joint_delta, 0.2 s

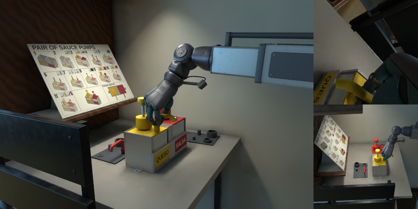R joints 14 94 106 27 -73 -95, 701 -94 158, 29 -28 -92, 37 92 -16, 2, tips 16 36 122, 22 49 119, 6 56 123, -8 28 65, -17 31 57. Torso joints 705. Base. Camera 386 603 388, 40 -89 -22, -91 -41 -3

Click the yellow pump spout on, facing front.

R500500500499500501498t500512496i500499500m499490496r500500499l501500501 B500500500
